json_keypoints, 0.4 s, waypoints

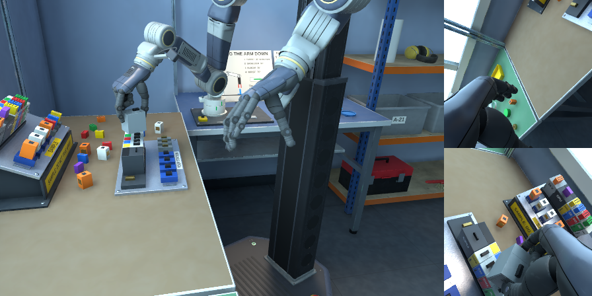R 437 -156 944, -1 -1 -100, 99 15 -1, 31, tips 17 15 125, 13 77 125, 7 45 63, -10 43 56, -22 42 51. L 341 280 1004, 15 36 -92, -92 38 0, 96, tips 15 12 123, 21 -106 124, 4 -106 125, -13 -107 122, -28 -104 102. Base. Camera 727 716 1244, -52 -75 -40, -83 56 3
{"right": {"points": [437.7, -155.1, 1064.2, 411.4, -159.7, 944.5, 461.8, -152.0, 943.9], "thumb": [16.6, 14.6, 124.6], "index": [13.4, 76.5, 125.2], "middle": [6.6, 44.6, 63.0], "ring": [-10.0, 42.6, 55.9], "little": [-21.9, 41.9, 50.9]}, "left": {"points": [322.9, 236.5, 1113.9, 287.5, 302.1, 1003.5, 394.6, 257.6, 1003.6], "thumb": [15.0, 12.0, 123.1], "index": [21.1, -105.7, 124.2], "middle": [4.0, -106.2, 125.3], "ring": [-12.5, -106.9, 121.5], "little": [-28.1, -104.4, 102.2]}, "base": [0.0, 0.0, 0.000]}

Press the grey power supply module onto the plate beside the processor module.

{"right": {"points": [469.7, -82.3, 1064.0, 451.1, -79.9, 944.1, 487.0, -84.9, 943.9], "thumb": [16.5, 52.5, 113.6], "index": [19.4, 39.8, 112.7], "middle": [6.6, 44.7, 62.9], "ring": [-10.0, 42.5, 55.9], "little": [-21.4, 41.7, 50.3]}, "left": {"points": [323.0, 236.5, 1113.9, 287.6, 302.0, 1003.4, 394.7, 257.5, 1003.5]}}
